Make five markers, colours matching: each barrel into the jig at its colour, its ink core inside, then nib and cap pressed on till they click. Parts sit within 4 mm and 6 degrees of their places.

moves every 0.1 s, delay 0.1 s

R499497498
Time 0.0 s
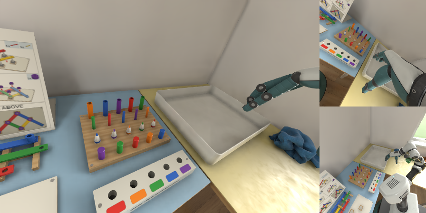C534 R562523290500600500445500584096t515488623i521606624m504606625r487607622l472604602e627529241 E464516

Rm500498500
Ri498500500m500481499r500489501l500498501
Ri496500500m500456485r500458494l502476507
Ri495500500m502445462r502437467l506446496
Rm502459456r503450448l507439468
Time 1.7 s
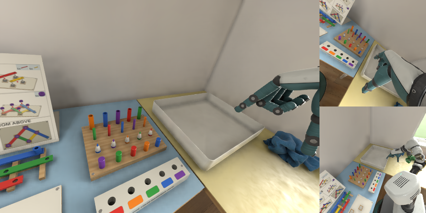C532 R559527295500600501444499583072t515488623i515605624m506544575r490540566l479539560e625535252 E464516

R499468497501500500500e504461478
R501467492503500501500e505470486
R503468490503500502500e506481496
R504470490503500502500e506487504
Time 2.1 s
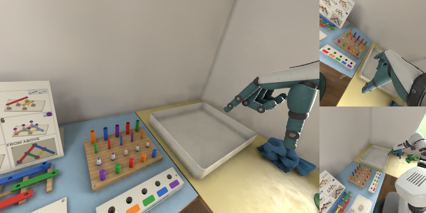C529 R555528301499600502443497582072t515488623i515606624m506544575r490540566l479539560e623533253 E464516

R505469490503500502500e506486503
R505468489503500502500e506482496
R504469489503500502500e505484498
R504468488503500502500e505482494
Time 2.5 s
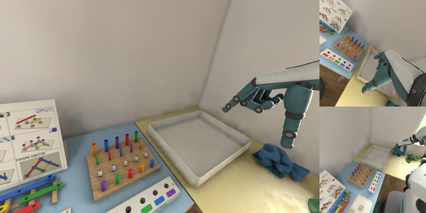C526 R553528303496600507443492582072t515488623i515606624m506544575r490540566l479539560e621537257 E464516

R504470490503500502500e505484499
R504471491e505485501
R504471491502500502500e505483498
R504470491502500502500e505482495
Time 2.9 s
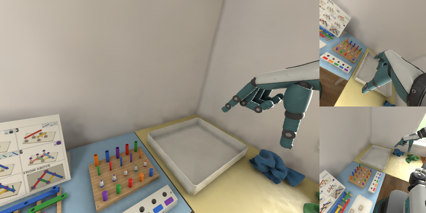C524 R552527305493599511443487581072t515488623i515606624m506544575r490540566l479539560e620541260 E464516

R503473491502500501500e504485501
R502474492502500501500e504487507
R502473492503500501500e504485501
R502473493502500501500e503485503
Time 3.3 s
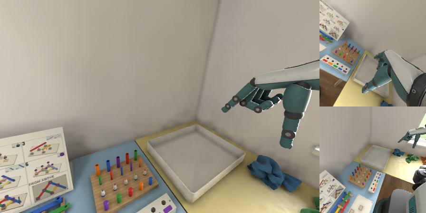C522 R551527306490599514443483580072t515488623i515606624m506544575r490540566l479539560e619543262 E464516

R503471492502500501500e504481496
R502473493502500501500e503485503
R501473492502500501500e503484500
R501472493502500502500e503482498
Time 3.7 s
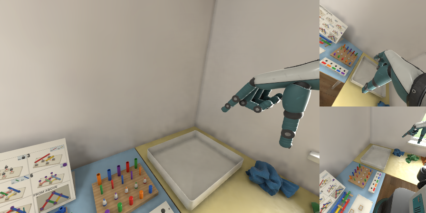C520 R550526307488598517443479580072t515488623i515606624m506544575r490540566l479539560e618545263 E464516

R501474494e503484503
R501476495501500501500e502486510
R501475495e502485506
R500474495501500501500e502482501
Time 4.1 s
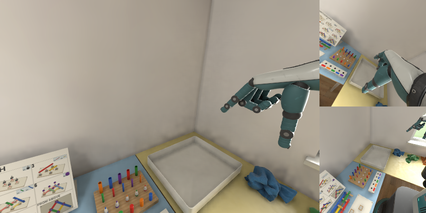C519 R549525308486597519444476579072t515488623i515606624m506544575r490540566l479539560e617547265 E464516

R500474495e502484504
R499478496501500500500e494497544
R499483497501500500500e476507593
R497488501e479503567
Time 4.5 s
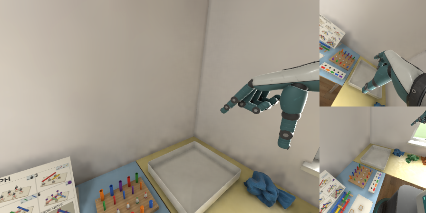C517 R549526309485597521444474579072t515488623i515606624m506544575r490540566l479539560e615551274 E464516

R496493502e492498519
Re500500499
hold
hold
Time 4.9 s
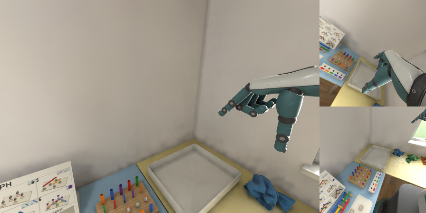C517 R548527309485597521444474579072t515488623i515606624m506544575r490540566l479539560e609555290 E464516

hold
hold
B501506499
B505519498
